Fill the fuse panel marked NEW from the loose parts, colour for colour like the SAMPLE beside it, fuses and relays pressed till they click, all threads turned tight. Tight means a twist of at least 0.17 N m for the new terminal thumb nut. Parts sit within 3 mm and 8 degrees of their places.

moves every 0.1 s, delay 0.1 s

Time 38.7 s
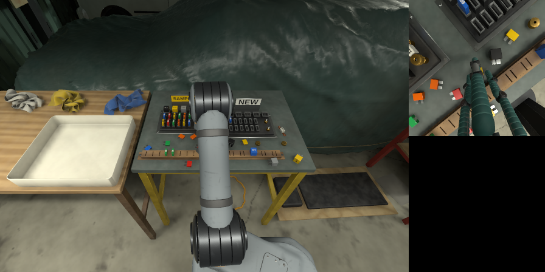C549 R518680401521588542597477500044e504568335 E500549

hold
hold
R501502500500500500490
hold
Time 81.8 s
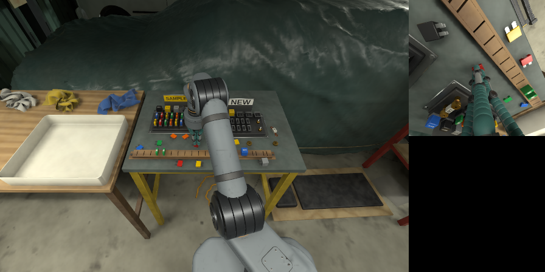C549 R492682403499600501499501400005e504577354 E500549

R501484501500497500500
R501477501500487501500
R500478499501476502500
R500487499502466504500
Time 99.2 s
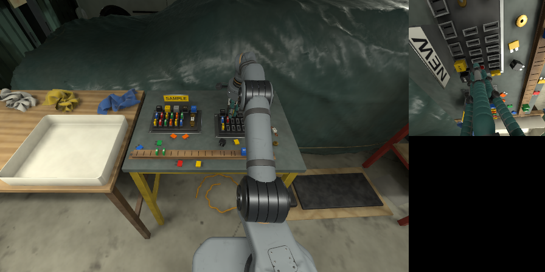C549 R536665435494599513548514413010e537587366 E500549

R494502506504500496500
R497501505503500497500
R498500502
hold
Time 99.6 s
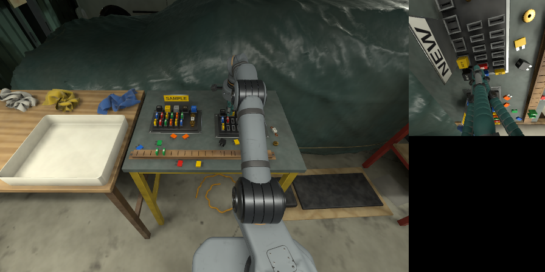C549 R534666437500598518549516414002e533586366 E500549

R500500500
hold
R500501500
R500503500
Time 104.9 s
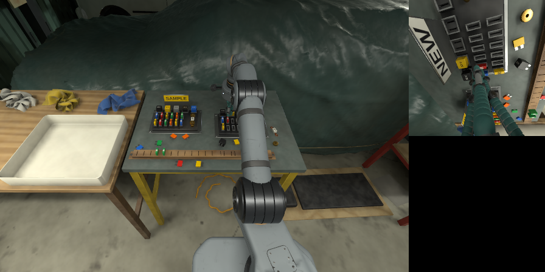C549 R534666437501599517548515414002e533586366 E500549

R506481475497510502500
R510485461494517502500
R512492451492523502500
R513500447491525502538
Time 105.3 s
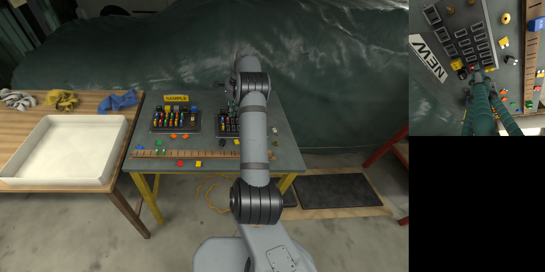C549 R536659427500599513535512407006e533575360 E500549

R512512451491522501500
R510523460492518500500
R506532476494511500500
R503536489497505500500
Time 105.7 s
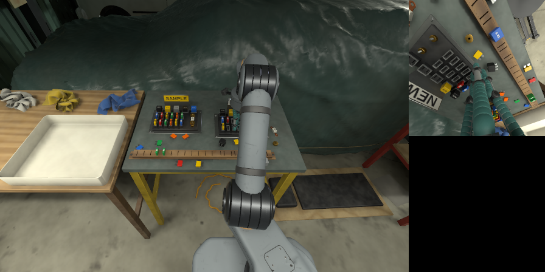C549 R541663407500600502503502400019e533567352 E500549

R501529496
R500517499
R500507500
hold
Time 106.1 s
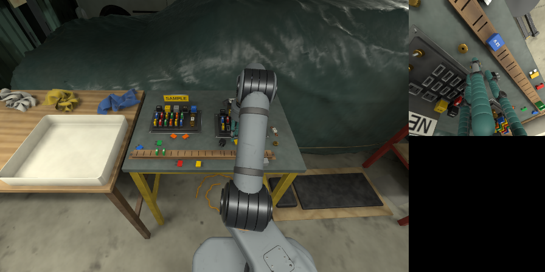C549 R542675404500600499499499400044e533572354 E500549

hold
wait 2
R500501500500500500464
R500503501
R500505501
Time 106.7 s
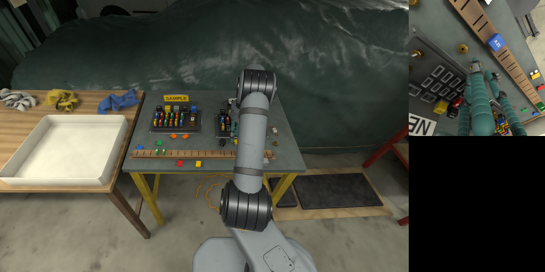C549 R542675404500600499499499400043e533572354 E500549

R500505502
R500505501
R500505501
R500506501
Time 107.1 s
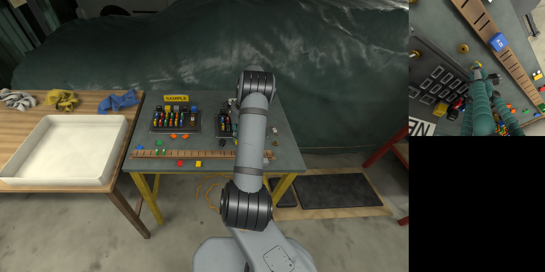C549 R542678405500600499499499400013e533573355 E500549

R501505501
R501505501
R501504501
R500504501
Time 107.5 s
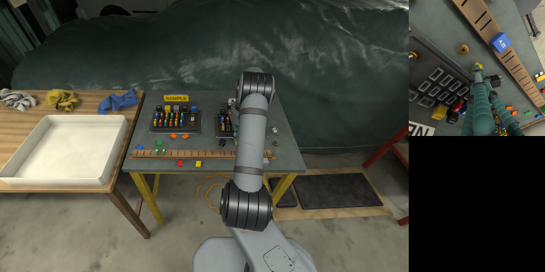C549 R542680405500600499499499400006e534575356 E500549

R500503501
R500503500
R500503500
R500503500
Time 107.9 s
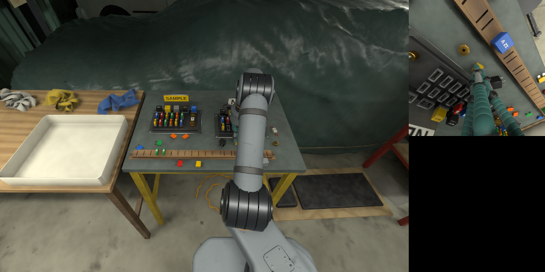C549 R542681405500600499499499400006e534576357 E500549

R500502500
R500503500
R500500500
hold
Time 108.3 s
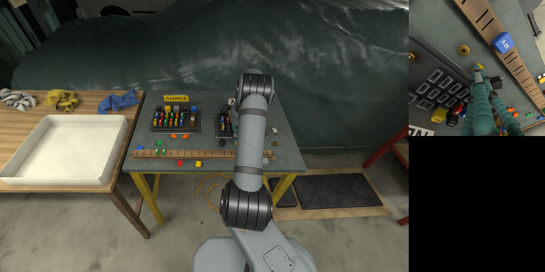C549 R542682406500600500499500400006e534576357 E500549

hold
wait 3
R500502500
R500503500
R502503499
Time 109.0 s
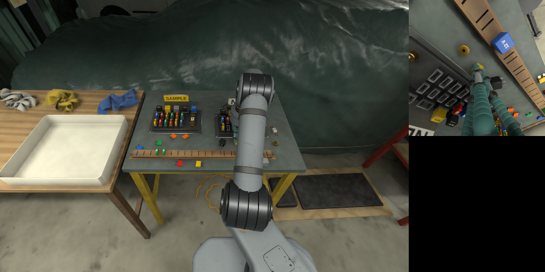C549 R542682405500600500499500400006e534576357 E500549

R504503497500500500500
R509503495
R512503493
R514503492
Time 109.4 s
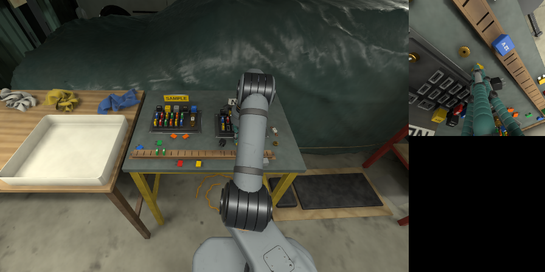C549 R543682405500600500499500400006e535575357 E500549

R513503492
R510503493
R507503495
R504503497
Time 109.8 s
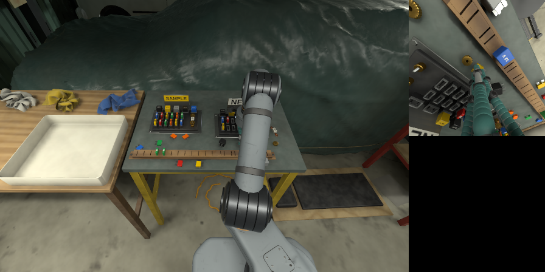C549 R548682402500600501499501400006e537574355 E500549

hold
hold
R501493499499501500500
R501484500499504501500
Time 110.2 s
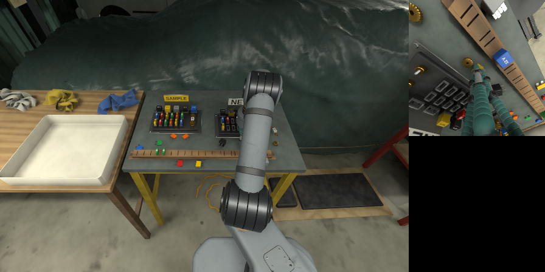C549 R549682401500600500499500400006e538573355 E500549

R501477501499511503500
R501478501498520506500
R502487501495530509500
R503496501493537511538
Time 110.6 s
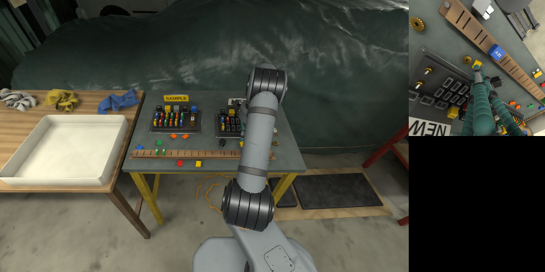C549 R549673401495600499483498402006e540570353 E500549

R503501502491541511500
R502501501489541511500
R502501501487540510500
R503501501486540510500
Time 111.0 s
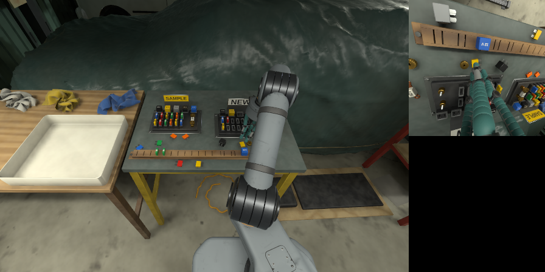C549 R550673402477597494433480428022e550575356 E500549

R503501502484539509500
R503501501482539509500
R502501501480537509500
R502501501478536509500
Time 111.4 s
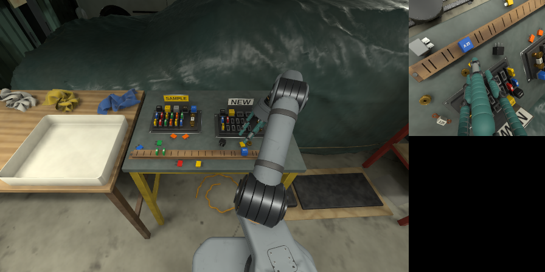C549 R551673402459591491411458484044e560583359 E500549

R502501502476535508500
R502501502475534507500
R502503501475532506500
R502506500477527506500
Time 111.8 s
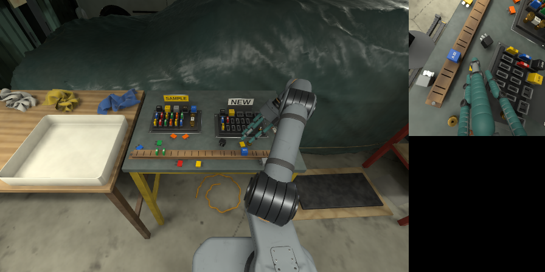C549 R552673403442581487424453546044e571594363 E500549

R501507500483519505500
R501506501490511503500
R500503501496505501500
R500501500499502500500
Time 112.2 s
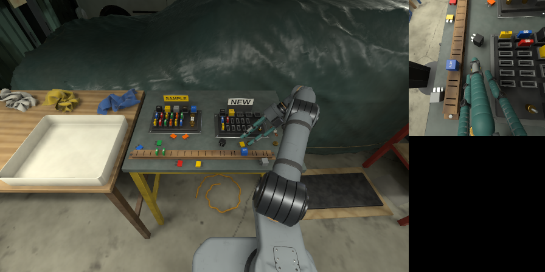C549 R553676403433572485446465576044e577604364 E500549

hold
hold
hold
R500502499
R499505497500501500500
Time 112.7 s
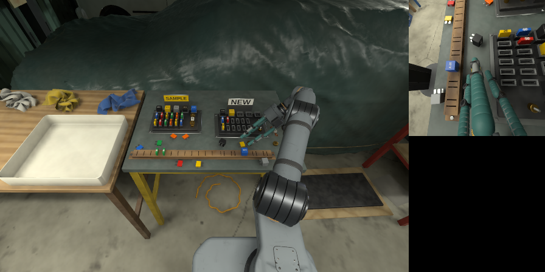C549 R553676403432572486447466578044e578604364 E500549

R496508496
R493509495500501500500
R492507497501501500500
R495505499
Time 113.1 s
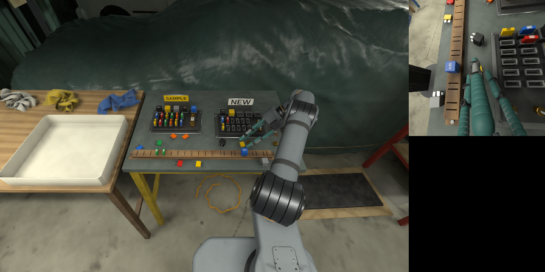C549 R551679401432572486448466578044e576604363 E500549

R497504499500500500500
R499504499
R500502500
hold
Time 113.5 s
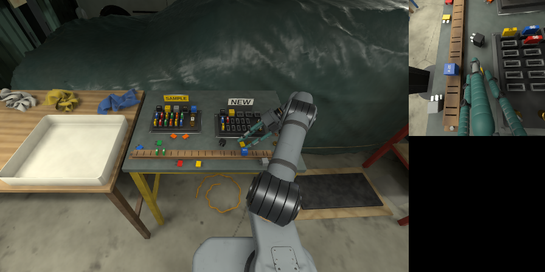C549 R550680401431572488449465578044e575603363 E500549

hold
R500502500500500500490
hold
hold
R500502500499499500493
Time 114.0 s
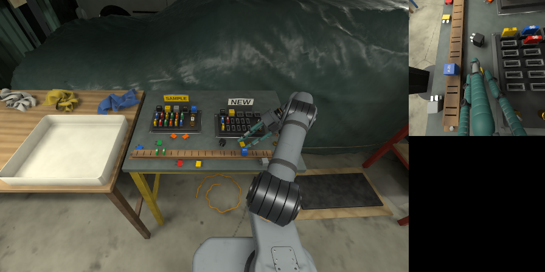C549 R550680401431572488449464578040e575604363 E500549

R500501499499499500496
R500501500500500499500
hold
hold
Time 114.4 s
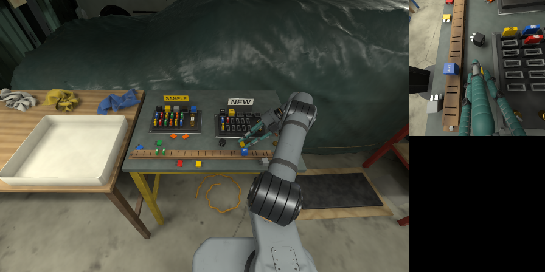C549 R550681401432572487448465578035e575604363 E500549

R500501500
R500499500
R501491500501499500500
R502483499504496501500
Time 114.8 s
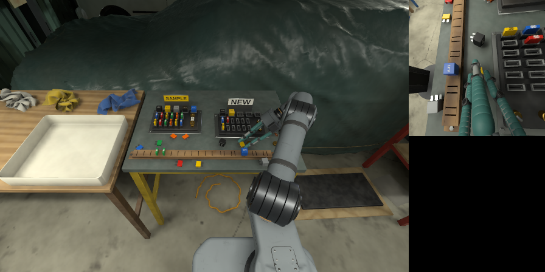C549 R550681401432572487448465578035e575604363 E500549

R506481497511488503500
R510484495518480504500
R514491494524474504500
R516497493527471502500
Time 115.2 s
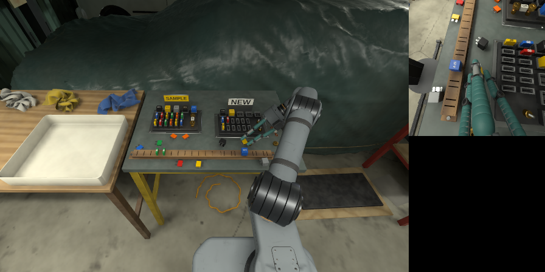C549 R553674400432572487438452562035e577598362 E500549

R514499493526470495500
R512499493524472488500
R508498494520476482500e464463486
R507498495517478478500
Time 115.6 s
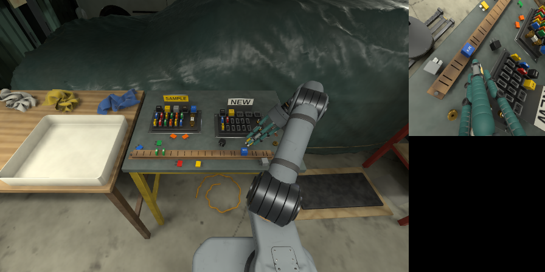C549 R558673397442581489418443510035e574588359 E500549

R506499495514478476500
R506500496511478476500
R506502496509479477500
R505504497507481479500
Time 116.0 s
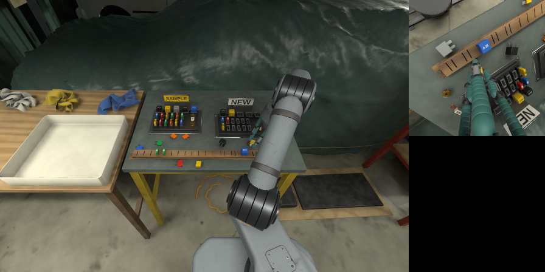C549 R562673395475597496408475471035e556574352 E500549

R504505498504487484500
R503505499502492490500
hold
R500502500500499498500
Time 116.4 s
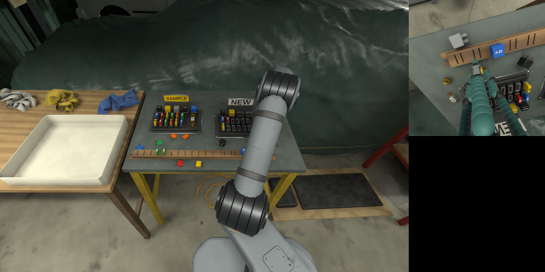C549 R563674394499600500413499451035e545570348 E500549

R500500500500500499500
hold
R500500500
hold
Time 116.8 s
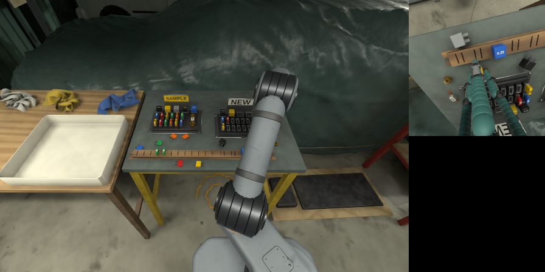C549 R563675394500600500413500450035e544570348 E500549

hold
hold
R499502496
R499503493
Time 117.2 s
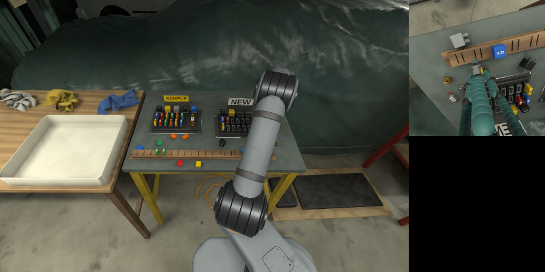C549 R563675394500600500413500451035e544570348 E500549

R500502492
R500500492
R500498493
R500497492
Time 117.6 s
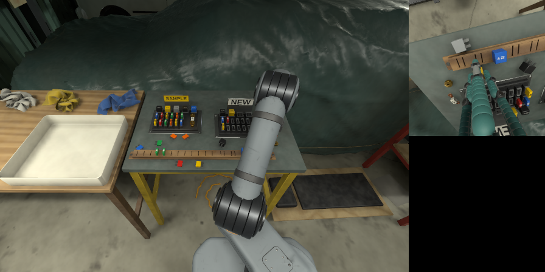C549 R563675390500600501413501451035e543569346 E500549

R500497490
R499498490
R500498490
R500499491499500500490
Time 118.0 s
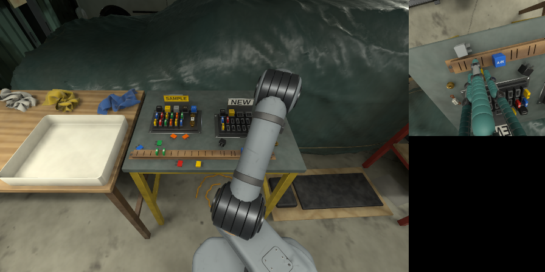C549 R563674387500600501413501451035e543566343 E500549

hold
R500499497
hold
R500498498
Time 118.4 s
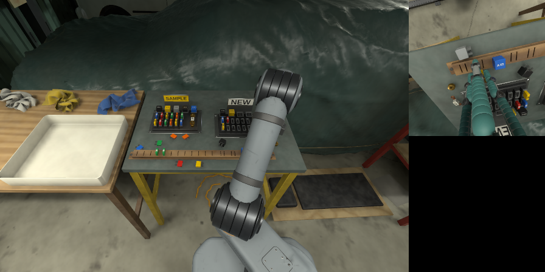C549 R563674385500600501413501451034e542565342 E500549

R499490500
R499481503499498500500
R496474512500489500500
R491474523501480501500
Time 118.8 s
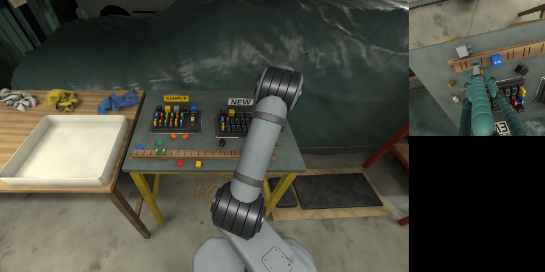C549 R563669386500600500414500448034e542564341 E500549

R486484535502469500500
R482495543503460500500
R480501547504456499500
R480501549504455499500
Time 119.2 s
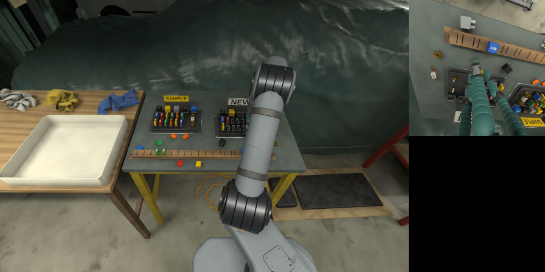C549 R556663402500600502450502414034e540565347 E500549

R480500549504454499500
R480501549505454499500
R481504547505458498500
R482506542504462498500
